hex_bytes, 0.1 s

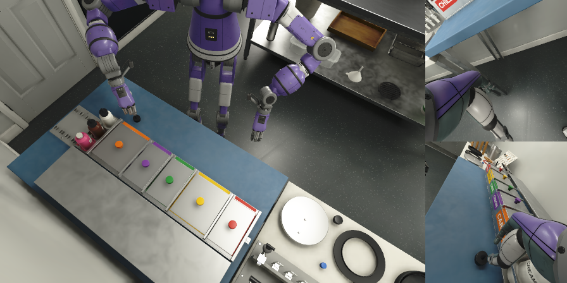R -328 960 635, 0 100 0, 43 0 -90, 13, tips 15 27 124, 15 67 125, 6 44 74, -10 40 66. L 258 1144 655, 4 97 24, 16 -25 96, 96, tips 15 12 123, 21 -106 124, 4 -106 125, -13 -107 122. Base. Camera 1894, 3 89 45, 100 -3 0

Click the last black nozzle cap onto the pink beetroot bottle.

80380183C800800800DDF800800800800800800800800800800800800800800800800800800000800800800800800800800800800800800800800800800
